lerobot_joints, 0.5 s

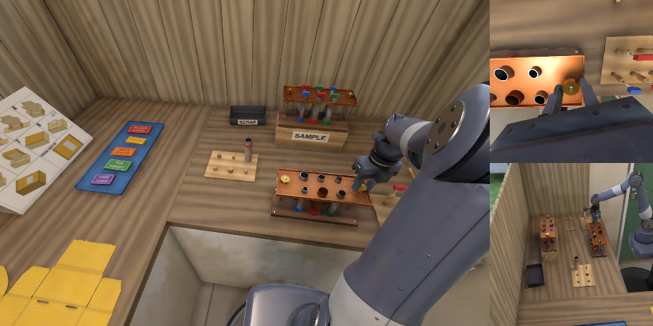R joints 18 29 90 0 61 145, 466 -134 153, 0 0 -100, 28 -96 0, 36. Torso joints 518. Base. Camera 19 166 702, 66 11 -74, 17 -99 0
{"j1.pos": 18.3, "j2.pos": 28.8, "j3.pos": 90.4, "j4.pos": 0.1, "j5.pos": 61.0, "j6.pos": 145.2, "grip.pos": 33, "t1.pos": 517.9, "forward.pos": 0.0, "left.pos": 0.0, "turn_left.pos": 0.0}

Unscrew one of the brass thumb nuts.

{"j1.pos": 18.2, "j2.pos": 28.8, "j3.pos": 90.4, "j4.pos": 0.1, "j5.pos": 61.0, "j6.pos": 145.3, "grip.pos": 19, "t1.pos": 517.9, "forward.pos": 0.0, "left.pos": 0.2, "turn_left.pos": 0.0}
